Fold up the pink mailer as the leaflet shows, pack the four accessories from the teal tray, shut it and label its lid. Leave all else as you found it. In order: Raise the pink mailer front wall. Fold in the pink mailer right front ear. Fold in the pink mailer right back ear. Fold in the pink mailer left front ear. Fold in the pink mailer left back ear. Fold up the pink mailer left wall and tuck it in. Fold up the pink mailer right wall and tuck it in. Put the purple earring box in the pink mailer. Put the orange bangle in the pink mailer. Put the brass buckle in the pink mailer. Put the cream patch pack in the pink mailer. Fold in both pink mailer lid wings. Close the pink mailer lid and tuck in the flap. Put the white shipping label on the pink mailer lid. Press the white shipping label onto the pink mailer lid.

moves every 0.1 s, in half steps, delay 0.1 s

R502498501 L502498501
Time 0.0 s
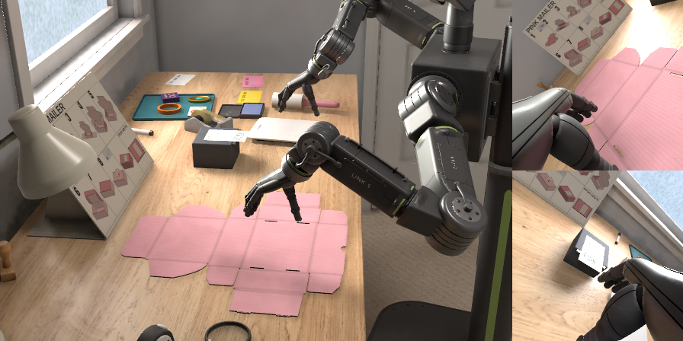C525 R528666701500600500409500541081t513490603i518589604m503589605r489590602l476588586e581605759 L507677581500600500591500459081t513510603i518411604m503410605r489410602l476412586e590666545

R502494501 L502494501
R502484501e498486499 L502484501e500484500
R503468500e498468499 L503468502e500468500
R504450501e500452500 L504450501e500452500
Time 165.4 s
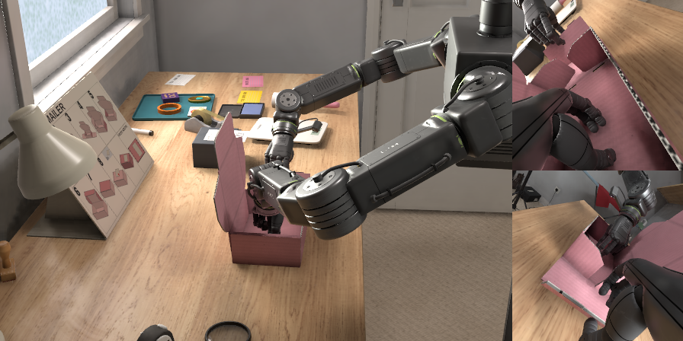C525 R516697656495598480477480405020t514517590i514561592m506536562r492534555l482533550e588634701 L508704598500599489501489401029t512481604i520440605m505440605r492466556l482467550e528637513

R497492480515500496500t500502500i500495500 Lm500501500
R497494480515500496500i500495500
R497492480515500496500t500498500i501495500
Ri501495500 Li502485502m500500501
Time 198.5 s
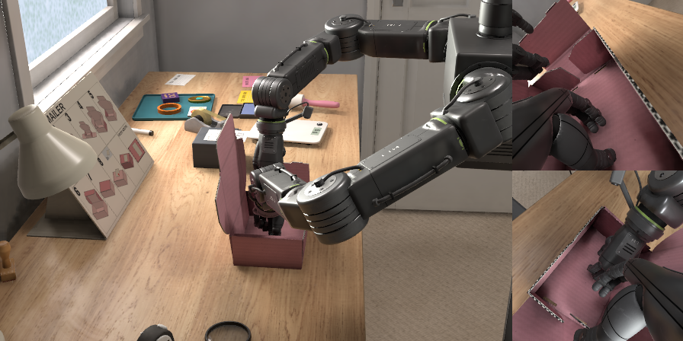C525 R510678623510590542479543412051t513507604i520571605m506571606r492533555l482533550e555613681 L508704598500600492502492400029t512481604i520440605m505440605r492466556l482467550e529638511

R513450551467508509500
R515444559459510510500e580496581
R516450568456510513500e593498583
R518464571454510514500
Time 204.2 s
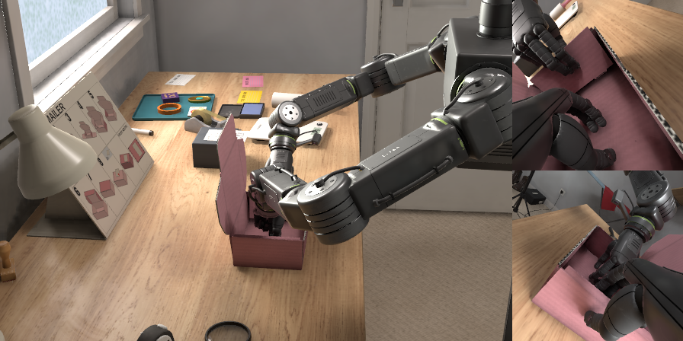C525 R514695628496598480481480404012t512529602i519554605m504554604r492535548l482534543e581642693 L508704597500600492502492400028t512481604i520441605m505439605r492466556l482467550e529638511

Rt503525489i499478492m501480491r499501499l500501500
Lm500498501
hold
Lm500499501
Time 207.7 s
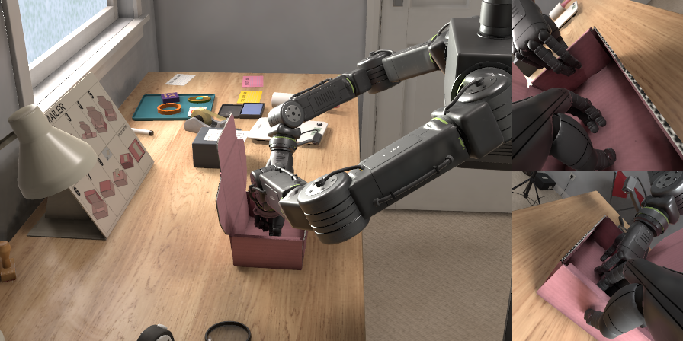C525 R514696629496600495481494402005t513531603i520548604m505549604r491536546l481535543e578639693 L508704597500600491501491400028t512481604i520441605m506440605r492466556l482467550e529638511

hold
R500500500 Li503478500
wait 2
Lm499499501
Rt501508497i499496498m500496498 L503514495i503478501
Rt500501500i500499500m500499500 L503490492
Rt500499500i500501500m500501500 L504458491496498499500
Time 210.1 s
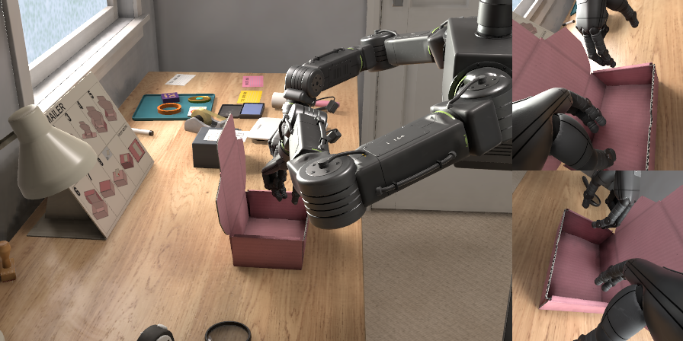C525 R519676633510599509435513425073t513497604i520582606m505582605r491534555l481534549e581627700 L515673591511599489563485424029t512481604i520440605m506440605r492466556l482467550e527625502

R523482516503550495500l501500501 L519482491497450498500e481444521
R523480516503548495500 L519484491497450498500e481444523
R521480515503548495500 L519484491497450498500e482440526
R521480515505548496500l500499500e504484505 L516484492497456498500e481444531
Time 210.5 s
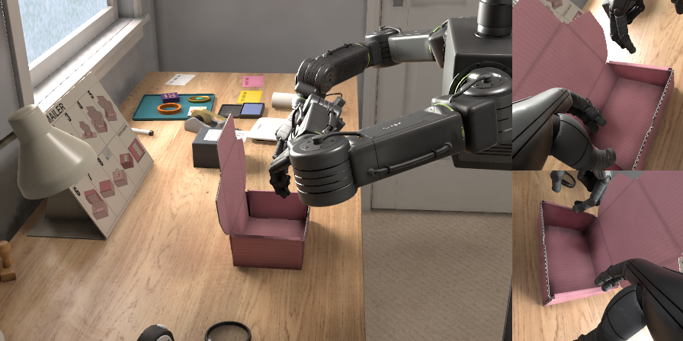C525 R523673635514599508419516444073t513497604i520582606m505582605r491534555l482534549e584626702 L518671590514599491580484443029t512481604i520440605m506440605r492466556l482467550e524616505

R522480513505550496500e500472507 L512488494498470499500e487460522
R521484512505544496500e495468507
R514488508502528497500e497474505
L501500498
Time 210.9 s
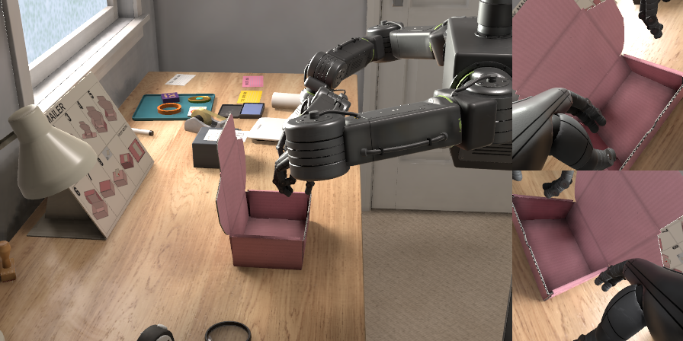C525 R527670638519598506406520472073t513497604i520582606m505582605r491534555l482533550e585622704 L520669589517598494591482463029t512481604i520440605m506440605r492466556l482467550e523609509

hold
hold
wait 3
R503498500 L504498498
R504498498 L507498497
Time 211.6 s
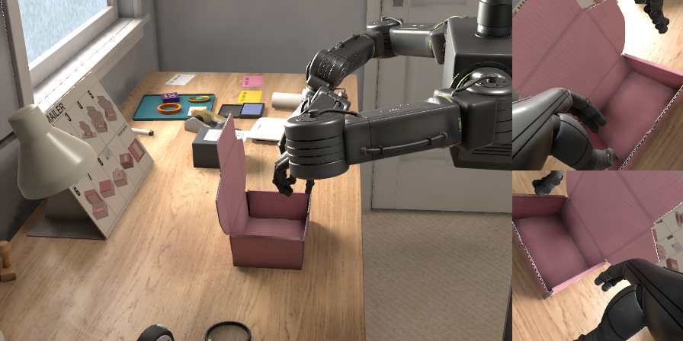C525 R527669638520598505405521477073t513497604i520582606m505582605r491534555l482533550e584620704 L520669589517598494591482464029t512481604i520440605m506440605r492466556l482467550e522609509

hold
hold
hold
hold
B500499500
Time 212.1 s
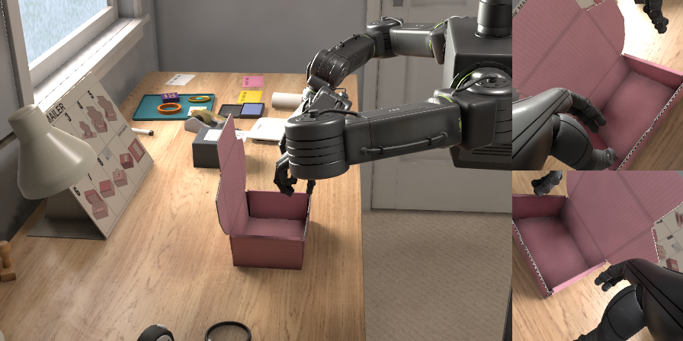C525 R528669638520598505405521477073t513497604i520582606m505582605r491534555l482533550e584620704 L520668589517598494591482464029t512481604i520440605m506440605r492466556l482467550e523609509

B501496500
B503491500
B505486501
B507480501
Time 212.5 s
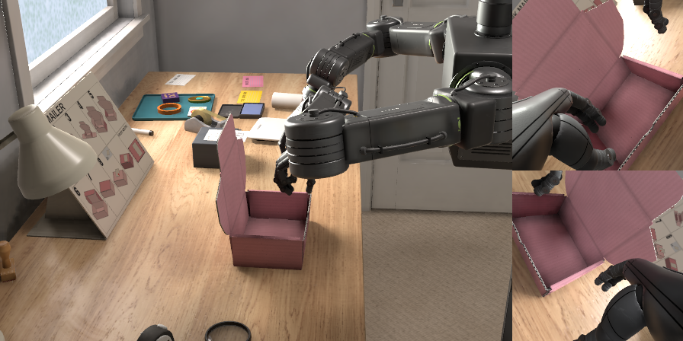C525 R527669640520598505405521477073t513497604i520582606m505582605r491534555l482533550e584620706 L520668591517598494591482463029t512481604i520440605m506440605r492466556l482467550e522609510

R502500504 B509475501
B511470501
B513465501
B514460501
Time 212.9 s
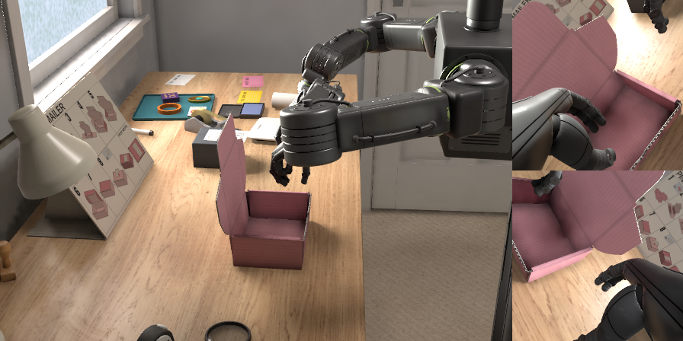C525 R526669651520598505405521477073t513497604i520582606m505582605r491534555l482533550e582620717 L519668601517598494591482464029t512481604i520440605m506440605r492466556l482467550e521609521

B516456502
B517452502
B518448502
B520444502
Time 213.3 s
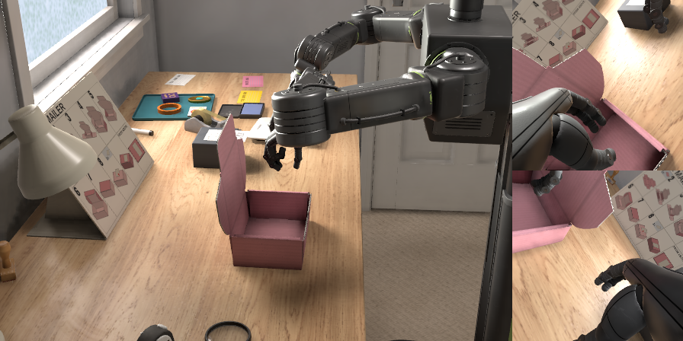C525 R522669673520598505405521476073t513497604i520582606m505582605r491534555l482533550e579620736 L515669623517598494592482464029t512481604i520440605m506440605r492466556l482467550e519609540

L502498501 B521441502
B522439502
B523437502
B524434502
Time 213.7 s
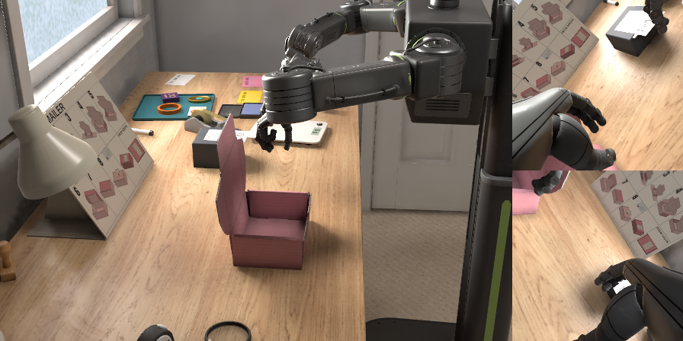C525 R518669696520598505405521476073t513497604i520582606m505582605r491534555l482533550e574620763 L512668647517598494592482465029t512481604i520440605m506440605r492466556l482467550e515609566

B524433502
B524432503
B524431503
B525430502
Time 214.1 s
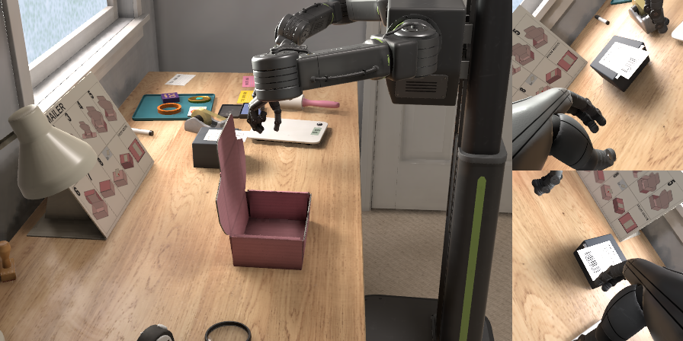C525 R513669726520598505405521475073t513497604i520582606m505582605r491534555l482533550e569620793 L507668677517598494592482466029t512481604i520440605m506440605r492466556l482467550e511609596

B525430502
B525431502
B524432503
B524433503
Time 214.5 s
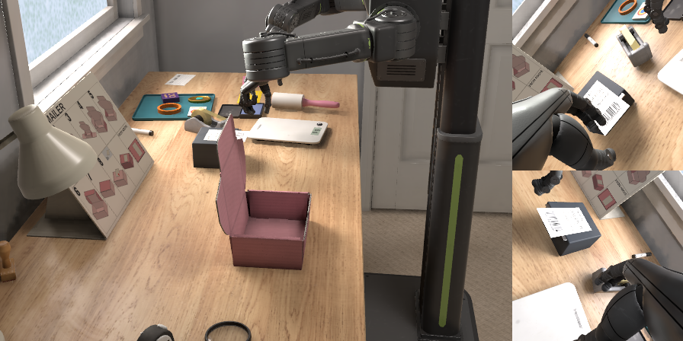C525 R507669761520598505406521474073t513497604i520582606m505582605r491534555l482533550e563620825 L501668712517598494592482466029t512481604i520440605m506440605r492466556l482467550e506609627

B523435502
B522437502
B521440502
B521443502
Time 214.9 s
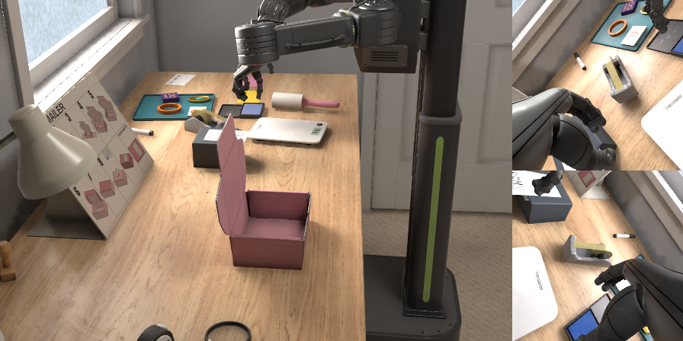C525 R502669790520598505406521474073t513497604i520582606m505582605r491534555l482533550e557620854 L496668740517598494593482467029t512481604i520440605m506440605r492466556l482467550e502609657

B520446502
B518449502
B516453502
B515458501
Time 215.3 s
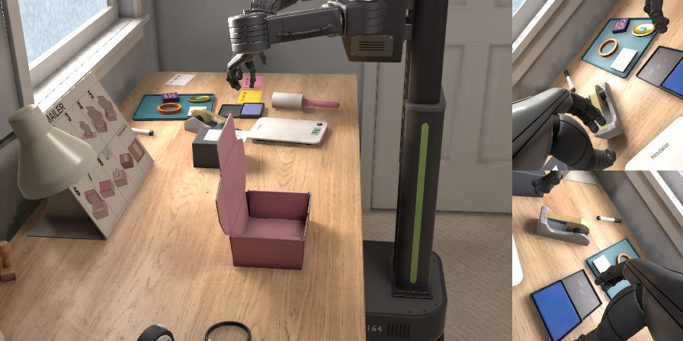C525 R497669814520598505406521473073t513497604i520582606m505582605r491534555l482533550e551620879 L491668764517598494593482467029t512481604i520440605m506440605r492466556l482467550e498609681

B514463501
L501500496500500500500 B512467501
B510472501
B508477501
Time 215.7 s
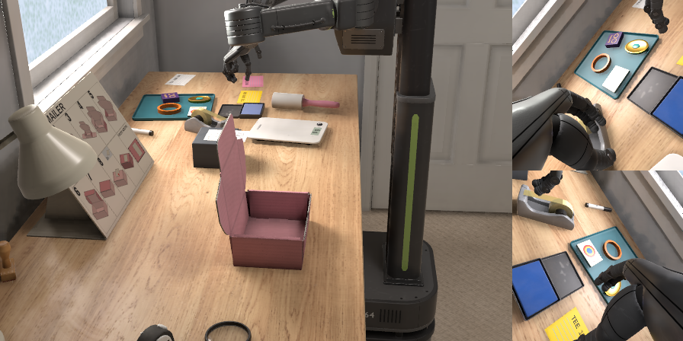C525 R493669830520598506406521473073t513497604i520582606m505582605r491534555l482533550e548620896 L488669780517598494593482468029t512481604i520440605m506440605r492466556l482467550e495609698

B506482501
B504487500
B503493500
hold
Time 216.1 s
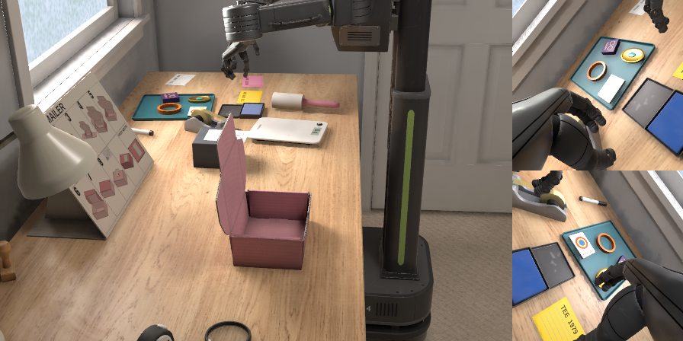C525 R492669837520598506406521473073t513497604i520582606m505582605r491534555l482533550e546620905 L487668787517598494593482468029t512481604i520440605m506440605r492466556l482467550e493609706

hold
hold
hold
hold
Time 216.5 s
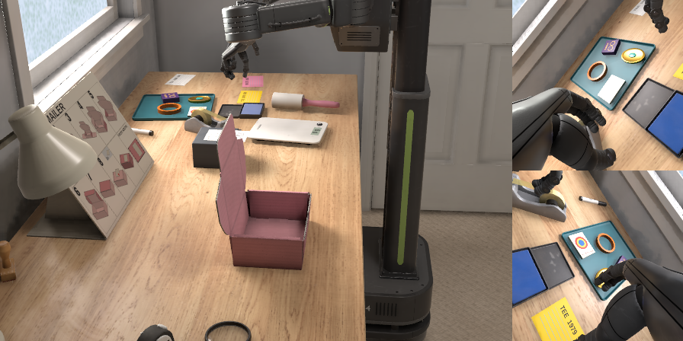C525 R492669837520598506406521473073t513497604i520582606m505582605r491534555l482533550e546620905 L487668787517598494593482468029t512481604i520440605m506440605r492466556l482467550e493609707

R479508502499500502500t500499500i500501500m500501500e487492494
R453516501499500504500t500497500i500503500m500503500e476492488
R421528505498502506500e465498480
R398536506500502507500
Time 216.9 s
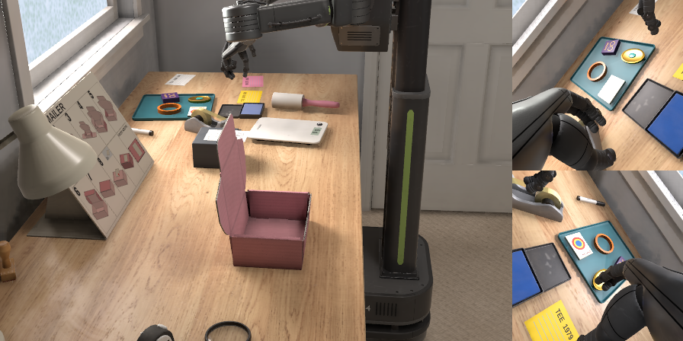C525 R487670837519598505406520472077t513495604i520584605m505584605r491534555l482533550e544619905 L487668787517598494593482468029t512481604i520440605m506440605r492466556l482467550e493609707

R384542509499502509500
R377544509498502510500
R377546509498504510500
R374546509498504510500
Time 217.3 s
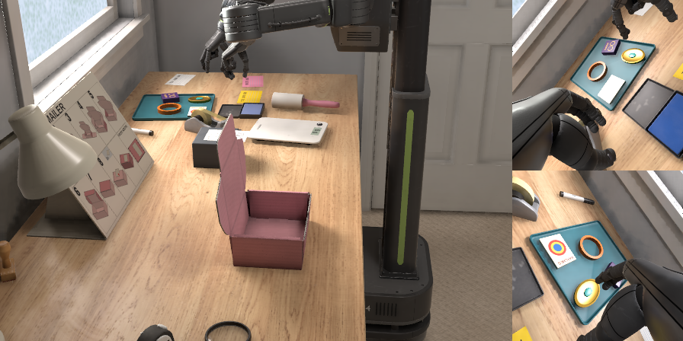C525 R468678839516599504405516473079t513494604i520585606m505585605r491534555l482533550e536622899 L487669787517598494593482468029t512481604i520440605m506440605r492466556l482467550e493609707

R374546509498504510500
R374546509498504513500
R377546509498502513500
R381544509499502512500
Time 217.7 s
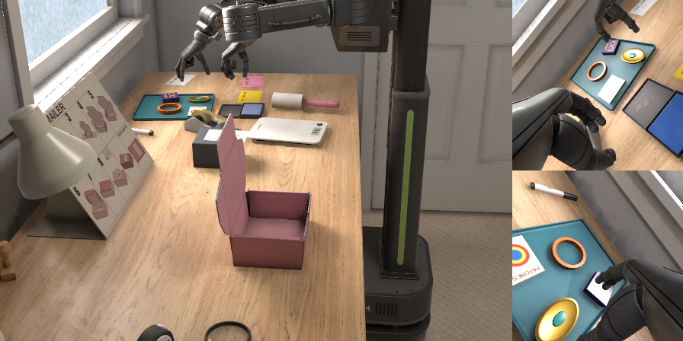C525 R446685840511599502404511475079t513494604i520585606m505585605r491534555l482533550e527627889 L487669787517598494593482468029t512481604i520440605m506440605r492466556l482467550e493609707

R399538507499502512500
R421530505
R452518503500502507500
hold
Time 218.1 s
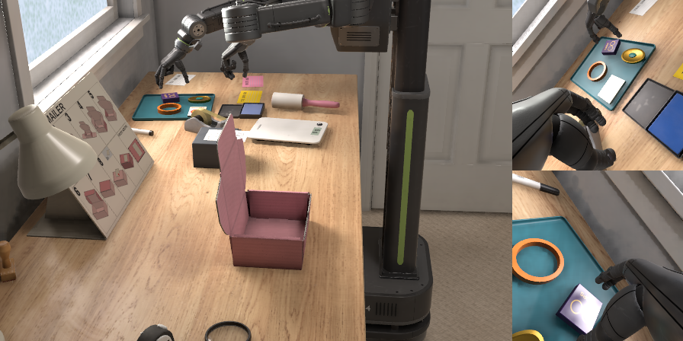C525 R430692842507600501403507475079t513494604i520585606m505585605r491534555l482533550e518630876 L487669787517598494593482468029t512481604i520440605m506440605r492466556l482467550e493609707

R493502500
hold
hold
hold
R502516501499502504500
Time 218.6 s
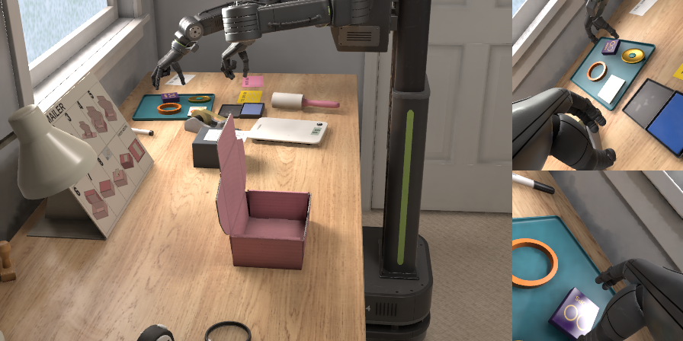C525 R428693842505600501403505476079t513494604i520585606m505585605r491534555l482533550e517631872 L487668787517598494593482468029t512481604i520440605m506440605r492466556l482467550e493609707

R502536501499502509500
R502546501498502510500
R502546501499502509500
R503542500498502506500
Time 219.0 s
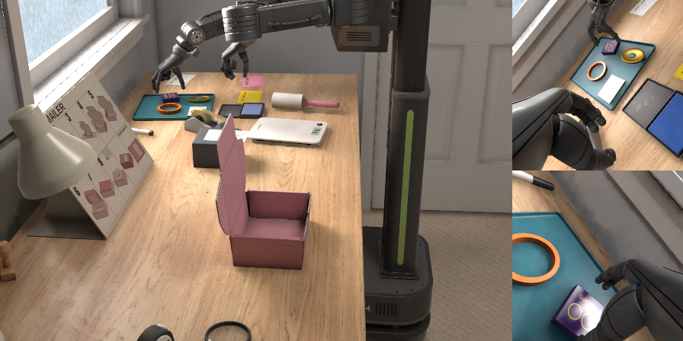C525 R427697842502600500403502477079t513494604i520585606m505585605r491534555l482533550e518634872 L487668787517598494593482468029t512481604i520440605m506440605r492466556l482467550e493609707

R503538500498500506500
R503526500
hold
R503504500
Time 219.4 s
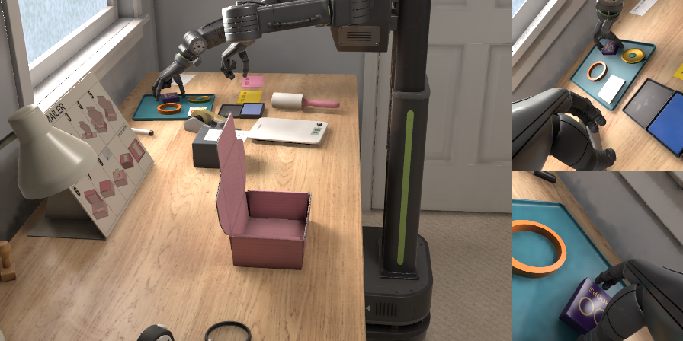C525 R427703842499600499403499477079t513494604i520585606m505585605r491534555l482533550e518638870 L487669787517598494593482468029t512481604i520440605m506440605r492466556l482467550e493609707

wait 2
Rt500506500i500496500m500495500
hold
Rt500506500i500496500m500495500
Rt500507500i500496499m500495500
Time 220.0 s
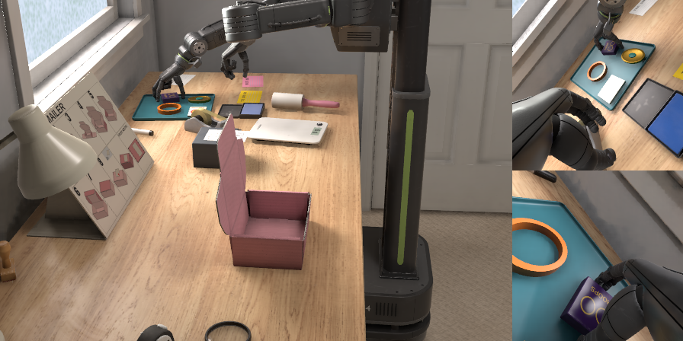C525 R427704842498600499403498477075t513495604i520582606m505583605r491534555l482533550e518638870 L487668787517598494593482468029t512481604i520440605m506440605r492466556l482467550e493609707

Rt500507500m500495500
Rt500507500i500496500m500495500
Rt500507500i500493500m500495500
Rt500507500m500495500
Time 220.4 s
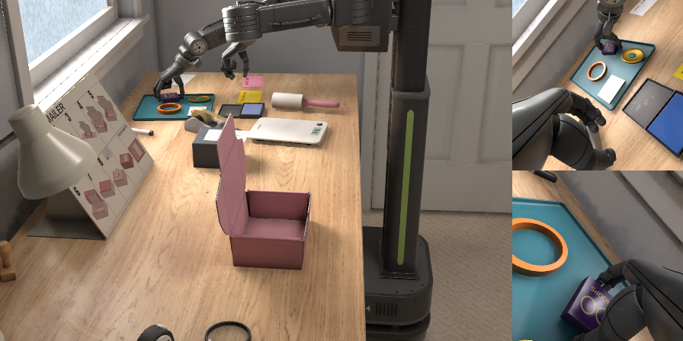C525 R427704842498600499403498477063t513501604i520577605m505577605r491534555l482533550e518638870 L487668787517598494593482468029t512481604i520440605m506440605r492466556l482467550e493609707

R503496500t500508500i500495500m500495500
R503486500500500500500i500494500m500495500
R501464498501500498500t500502500i500499500m500495500
R501436498502500494500t500508500i500496500m500497500e491464513
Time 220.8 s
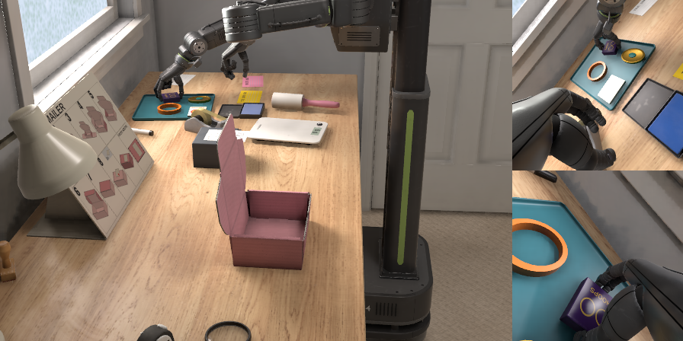C525 R427704842499600499403498477054t512505604i520571605m505572605r491534555l482533550e518638870 L487669787517598494593482468029t512481604i520440605m506440605r492466556l482467550e493609707

R507408497502500490500t501524498i499490500m500491499r500500498l501500499e491452520
R517388500505500486500t503537492i498483498m500485496l501500498e494442530
R541390497503500485500t504539490i498480497m500482495r500500498e507444546
R577408495504498488500t504539489i498479496m500481495r500500498l501500498e528454568
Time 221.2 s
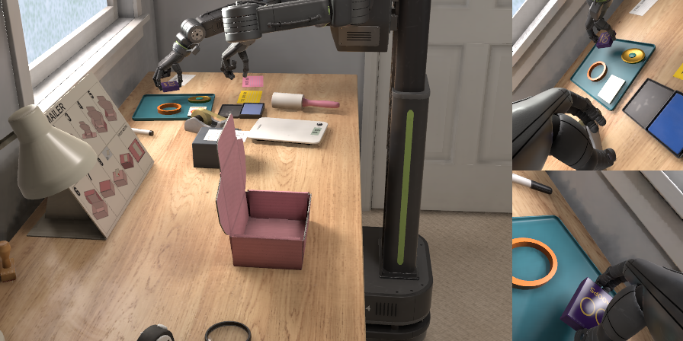C525 R428691842503600501403503477050t512508604i520570605m505571605r491534554l482533549e518631874 L487668787517598494593482468029t512481604i520440605m506440605r492466556l482467550e493609707

R607432494504498488500i499478496r500500498l500500498e544464580 L493502507
R627452494502498490500t503538489m499481495r500500498 L476506517500498503500e492484519
R633464491501496488500r500500498l500500498 L451512532e485474538
R636472491501496488500 L425518545501496506500e482478553
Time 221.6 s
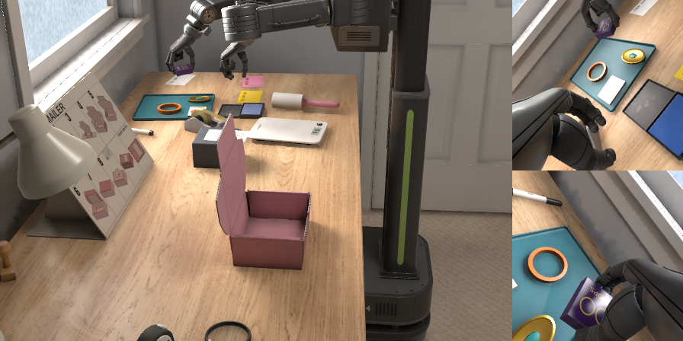C525 R443678841509600503403509477049t512509605i521570605m506570605r491534552l482533546e524624887 L486669788517598494593482468029t512481604i520440605m506440605r492466556l482467550e493608708

R636474491501496488500i498479496r500500498l500501498 L408524555503496507500e482494561
R638474492501496488500 L399526561503496510500
R636472491502496490500 L395526563503496510500
R636472491502498490500t504538489r500501498l500501499 L394526564503494510500
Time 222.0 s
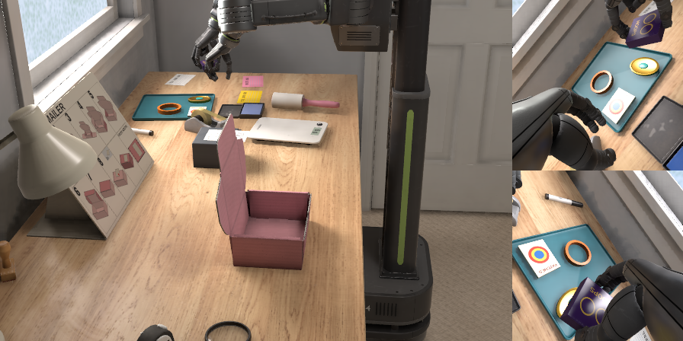C525 R465674839513599504404514475049t512509605i520570605m505570605r492534549l482534544e534621897 L472673797515599495594485470029t512481604i520440605m506440605r492466556l482467550e490606718

R623474491502498490500 L395528563503494510500
R603480492502498490500 L396532561503494510500e495532587
R572486495 L400544555503496510500e501538582
R542492496 L408562543505496511500e505546579
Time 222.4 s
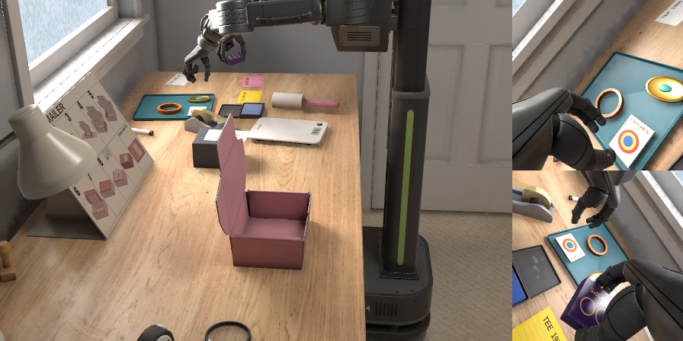C525 R485670838518598505405518474049t512509605i520570605m505570605r492535548l482535543e543620904 L454678807511599496596488473029t512481604i520440605m506440605r492466556l482467550e488611731

L425572530505496511500
L447568516503496510500
L468552507
L484530501
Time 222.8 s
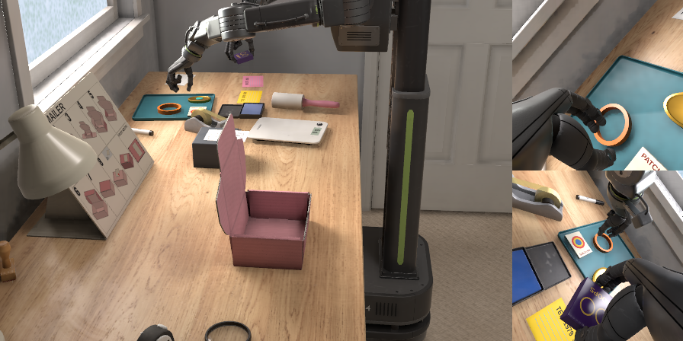C525 R490669838520598506406521474049t512509605i520570605m505570605r492535548l482535543e545619905 L440688814507600498596493475029t512481604i520440605m506440605r492466556l482467550e489618742

hold
hold
hold
hold
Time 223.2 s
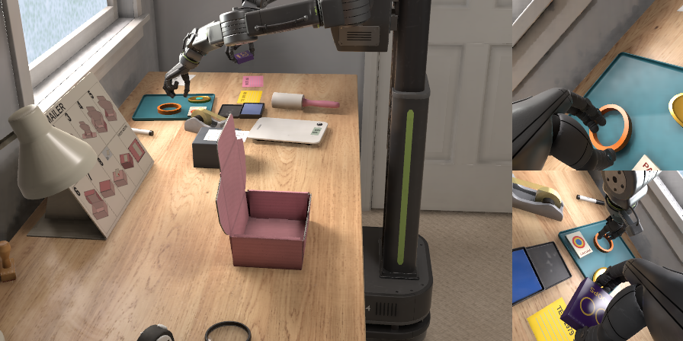C525 R490669838520598506406521473049t512509605i520570605m505570605r492535548l482535543e545619905 L438692814505600498597494475029t512481604i520440605m506440605r492466556l482467550e490621745

L502518497501498506500t500501500m500499500
R501498498 L501536496503498510500
L502548494503500510500
L501546496503500510500
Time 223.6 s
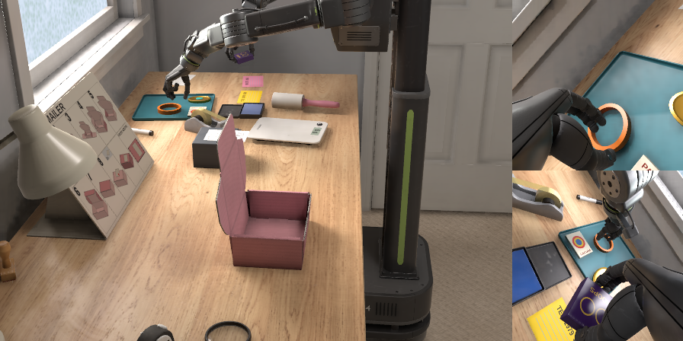C525 R490669838520598506406521473049t512509605i520570605m505570605r492535548l482535543e545619905 L438695814503600499597497476029t512482604i520440605m506440605r492466556l482467550e490623745

L502544497
L504538498501500506500
L504526498
hold
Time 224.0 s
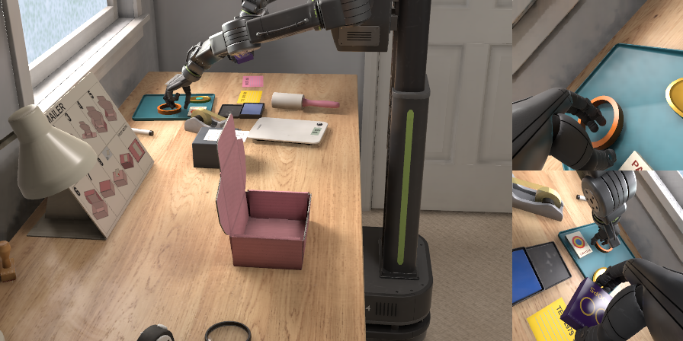C525 R490669838520598506406521473049t512509605i520570605m505570605r492535548l482535543e545619905 L437703814499600500597501476030t512482604i520440605m506439605r492466556l482467550e492628746

hold
hold
L501502498t500498500i500503500m500502500
Lt500496500i500505500m500505500
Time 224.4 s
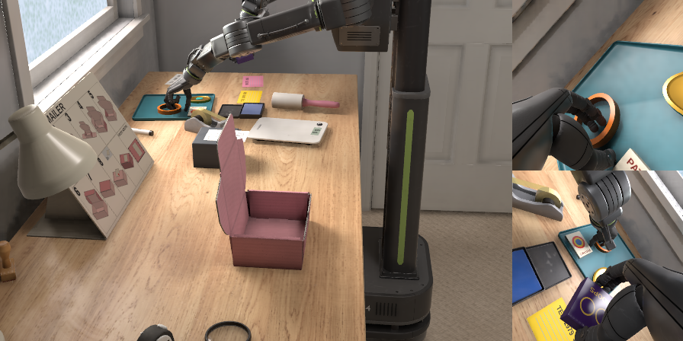C525 R490669838520598506406521473049t512509605i520570605m505570605r492535548l482535543e545619905 L438704814498600500597502476030t512482604i520440605m506439605r492466556l482467550e492629746

Li500505500
Li500505500m500505500
Lt501496500i500505500m500505500
Lt501496500i500505500m500505500
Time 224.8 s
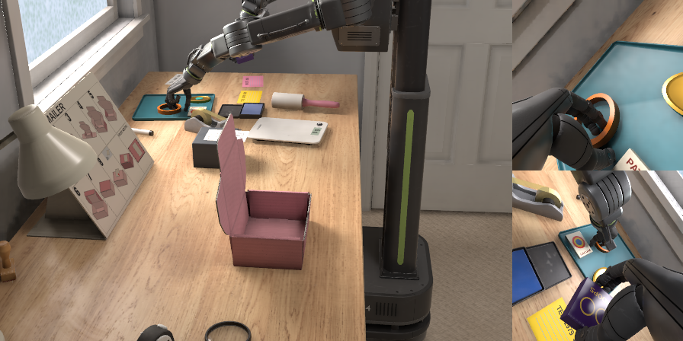C525 R490669838520598506406521473049t512509605i520570605m505570605r492535548l482535543e545619905 L438704814499600500597501476022t512480604i520446605m506445605r492466556l482467550e492629746

Lt501495500i500505500m500505500
Lt501495500i500505500m500505500
Rt505538488r500501499 Lt500494500i500506500m500505500
Lt500494500i500506500m500505500
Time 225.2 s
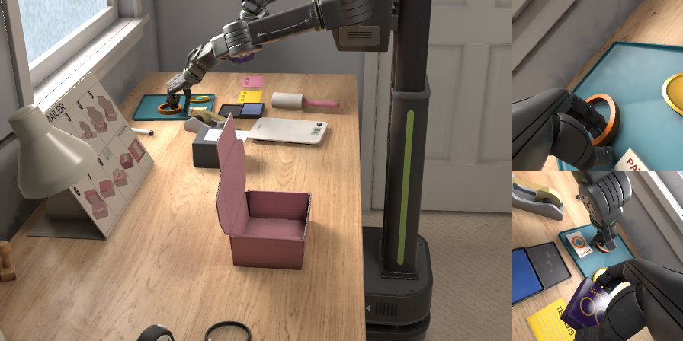C525 R490669838520598506406521473049t512509605i520570605m505570605r492535547l482535543e545619905 L438704814499600500597501476014t512478605i520452606m506452605r492466556l482467550e492629746

Lt500493500i499505500m500505500
Lt500492500m500504500
Lt501492499
Lt501491499
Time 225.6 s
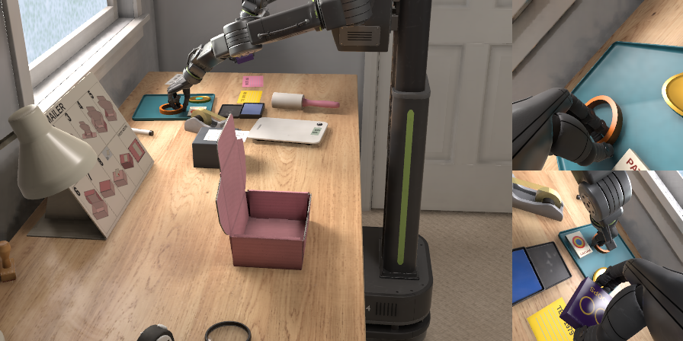C525 R490669838520598506406521473049t514509604i520570605m505570605r492535547l482535543e545619905 L438704814499600500597501476005t512475606i520457606m506457605r492466556l482467550e492629746

Lt501488497i499506498m499504498
Lt503476490i497513494m498510494r500500498l500500498
Lt505465482i494518491m498516490
Lt506463479i493518490m498517488r500500497
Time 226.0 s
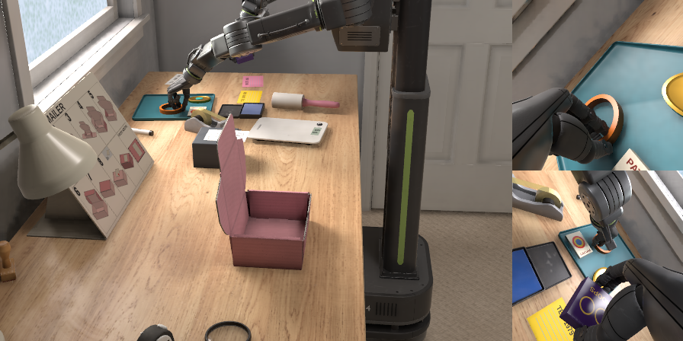C525 R490669838520598506406521473049t514509604i520570605m505570605r492535547l482535543e545619905 L438704814499600500597501476001t512472605i521460605m505458605r492466555l482467549e492629746

Li493515492l501500498
Li493516491r500500498
Rt502538489i498479496r500501500 Li494517491m498516489r500500498l501500498
hold
Lr500500498l500500498
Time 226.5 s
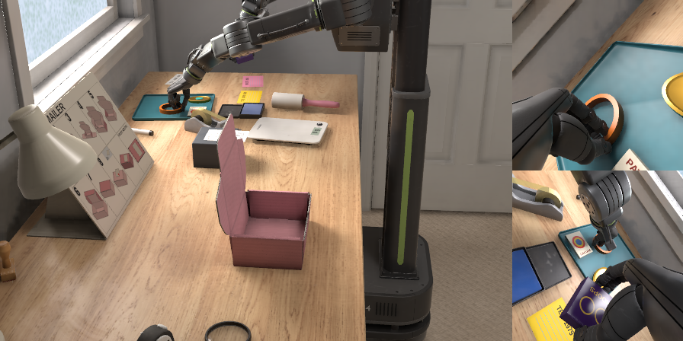C525 R490669838520598506406521473049t514509604i520570605m505570605r492536547l482535543e545619905 L438704814498600500597502476000t511471605i520459605m505458605r492466552l483467547e492629746

hold
Li494518490m498517489r499500498l500500498
L502492497
L501480496
L500454497501500496500r500499499l500499499e489468495
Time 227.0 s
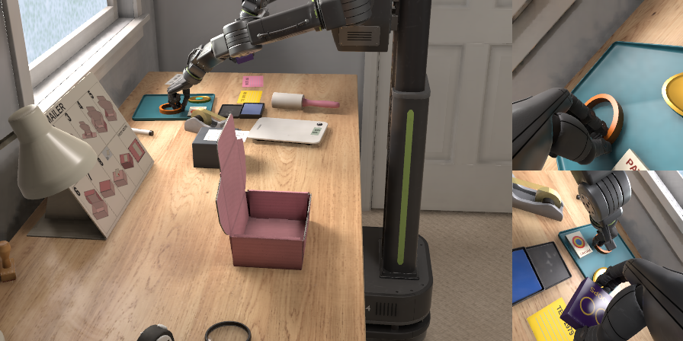C525 R490669838520598506406521473049t513509604i520570605m505570605r492536547l482535543e545619905 L438704814498600500597502476000t511471605i520459605m505458605r492466549l483467544e492629746

L502428497499500492500
L508400496498500489500
L520386492498502486500
L549394483496506485500t507465480r500499499l500499500e485432455
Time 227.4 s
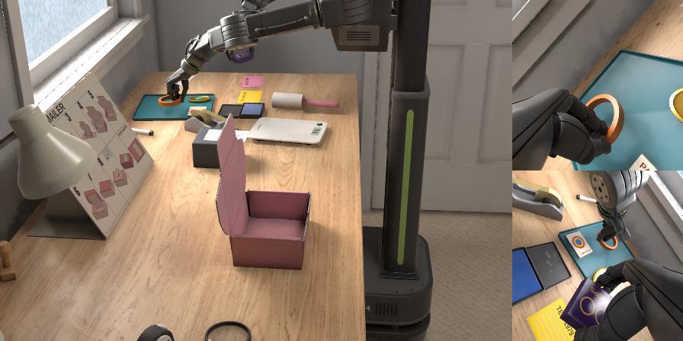C525 R490669838520598506406521473049t513509604i520570605m505570605r492536547l482535543e545619905 L438694814502600500597498476000t511471605i520459605m505458605r492466548l482466543e490622744

L577412471495512487500e488438440
L601436464495514487500e494448432
L615452459495516487500e498460433
L622460456495516487500e503466433
